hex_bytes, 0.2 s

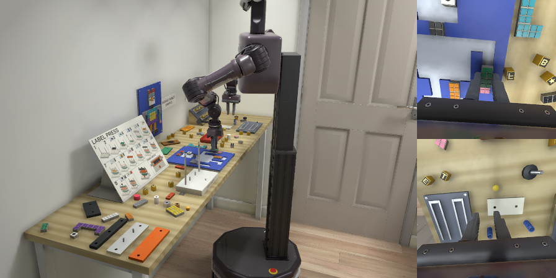R 149 654 2328, 0 100 0, -93 0 37, 25. L 36 727 1883, 0 100 0, 37 0 93, 19. Base. Camera 766, 0 34 94, 100 -1 0

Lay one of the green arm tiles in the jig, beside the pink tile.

800800800800800800C4B8037FA843800800800E54800800800
